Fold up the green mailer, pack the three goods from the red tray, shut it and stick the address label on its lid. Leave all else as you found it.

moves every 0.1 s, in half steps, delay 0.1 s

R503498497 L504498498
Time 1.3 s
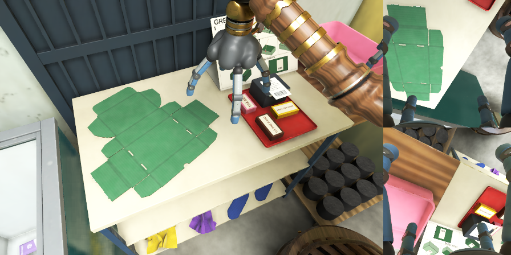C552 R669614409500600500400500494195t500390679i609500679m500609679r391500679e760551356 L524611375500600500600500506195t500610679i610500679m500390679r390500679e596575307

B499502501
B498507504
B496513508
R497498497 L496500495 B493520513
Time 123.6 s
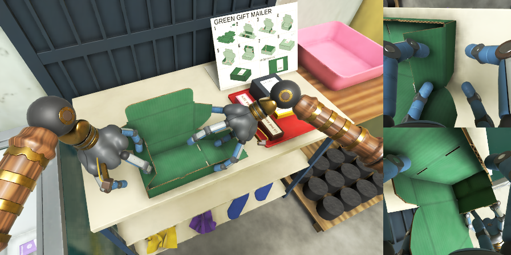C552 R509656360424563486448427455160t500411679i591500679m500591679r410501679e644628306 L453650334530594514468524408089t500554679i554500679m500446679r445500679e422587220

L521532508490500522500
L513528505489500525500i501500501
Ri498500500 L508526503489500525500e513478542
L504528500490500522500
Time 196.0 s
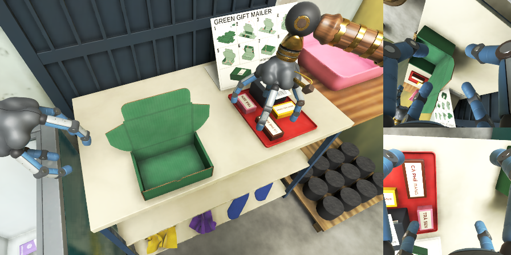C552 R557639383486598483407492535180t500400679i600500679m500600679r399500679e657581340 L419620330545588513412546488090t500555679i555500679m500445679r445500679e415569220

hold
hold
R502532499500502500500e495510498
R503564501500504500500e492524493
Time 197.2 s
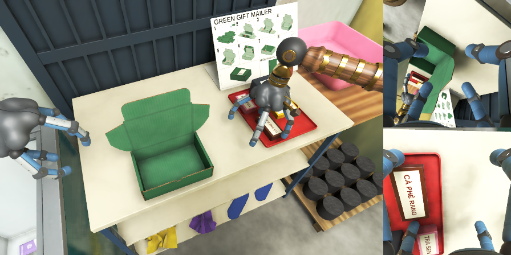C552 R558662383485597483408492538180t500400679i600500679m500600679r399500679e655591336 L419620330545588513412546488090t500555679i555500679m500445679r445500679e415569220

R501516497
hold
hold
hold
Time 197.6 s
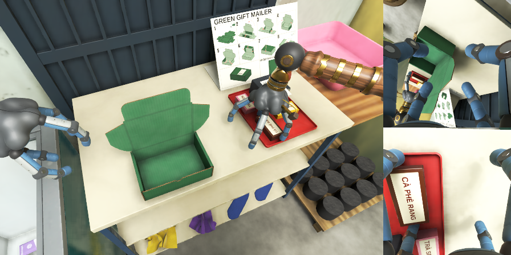C552 R557666384485598484408492538180t500400679i600500679m500600679r400500679e654593335 L419620330545588513412547488090t500555679i555500679m500445679r445500679e415569220

Rt500503500i498500499m500496500r504500500
Rt500508500i492500500m500491500r509500500
Rt500512500i489500500m500487500r513500500
Ri488500500m500494500r511500500
Rt500507500i495500500m500494500r506500500
Rt500493500i499500500m500498500r502499500
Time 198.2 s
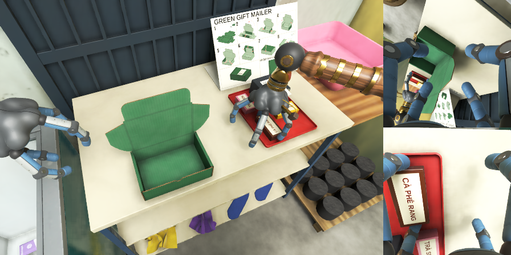C552 R558666384485597484408492538159t500410679i590500679m500589679r410501678e654593335 L419620330545588513412547488090t500555679i555500679m500445679r445500679e415569220

Rt500500501i491500501m500487501r513498501
Rt500509502i479500501m500477501r524498501
Rt500519502i470500500m500470500r531499500
Ri479500500m500479499r523497500
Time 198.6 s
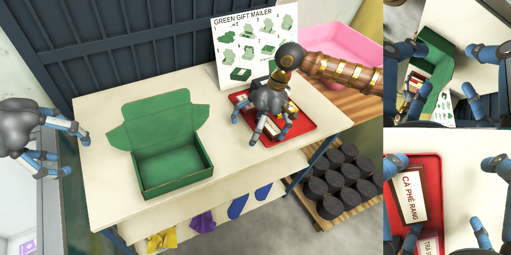C552 R557666384484597484408492538151t500408679i580500680m500578679r417502679e654593335 L419620330545588513412547488090t500555679i555500679m500445679r445500679e415569220

Rt500519499i487500498m500488498r520490498
Rt500513499i501500499m500501499r511484499
Rt500509499i508500499m500508500r507484499
Rt500506500i512500501m500511501r506486500
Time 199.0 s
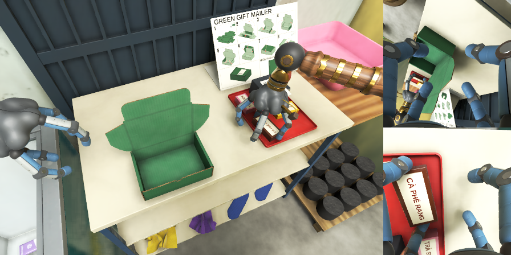C552 R557666384485597484408492538124t500414679i559500678m500558678r423510679e654593335 L419620330545588513412547488090t500555679i555500679m500445679r445500679e415569220

Rt500505501i511500501m500511501r506488500
R501492497t500504501i509500501m500509501r506491500
R501468497i507500500m500507500r506492500
R502440499t500504501r506493500e499470516
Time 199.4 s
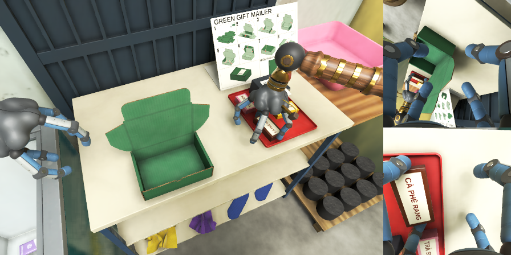C552 R557666383484597484408492538139t500411679i572500679m500570679r418505679e655593335 L419620330545588513412547488090t500555679i555500679m500445679r445500679e415569220

R500428500i504500499m500503499r506494500e500462520
R499426498t500504500m500502500r506494500e498464519
R501428497m500502500e497468517
R500432500r506495500e494472516
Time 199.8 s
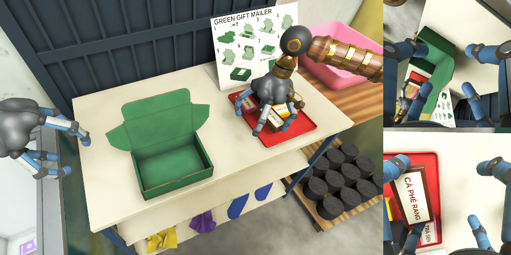C552 R557654384484597484408491538145t500410679i577500679m500574679r418504679e656586337 L419620330545588513412547488090t500555679i555500679m500445679r445500679e415569220

R501460497i501500500e492482512
R501486497
Rr505495500
hold
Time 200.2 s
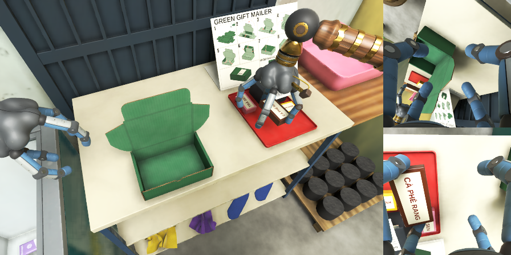C552 R557643383484597484408492538146t500410678i578500679m500576679r417504679e657582339 L419620330545588513412547488090t500555679i555500679m500445679r445500679e415569220

R497498495500496500500m500501500
R485498478500476500500
R473496460499454498500
R467496453501444497500
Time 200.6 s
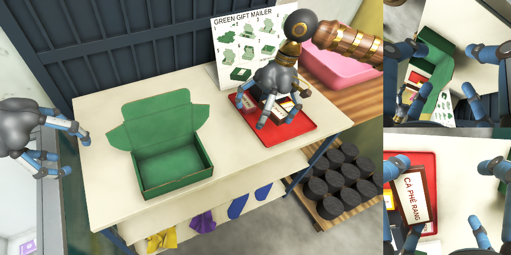C552 R556643382485597482405491530146t500410678i578500679m500576679r417504678e656582340 L419620330545588513412546488090t500555679i555500679m500445679r445500679e415569220

R466496454502442499500e459482521
R467496453500442500500e456484520
R467496453498442501500e454484519
R469498453499442498500e451486518
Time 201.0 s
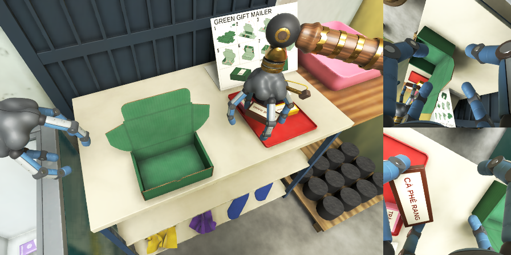C552 R549643372495598479401492486146t500410678i578500679m500576679r417504678e648579344 L419620330545588513412547488090t500555679i555500679m500445679r445500679e415569220

R469496453499444498500e451484518
R467496452500444500500e450486516
R467496452500444500500e449486515
R464496451500444500500e444488513
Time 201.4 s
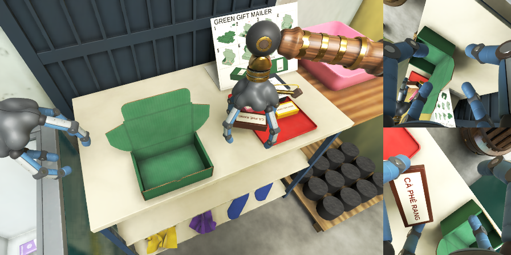C552 R542642361505597478417492445146t500410678i578500679m500576679r417504678e639576347 L419620330545588513412547488090t500555679i555500679m500445679r445500679e415569220

R459496450500444500500e440488513
R446500450500448500500e426488512
R428500450500456500500e409490509
R414498458500474500500e402494503
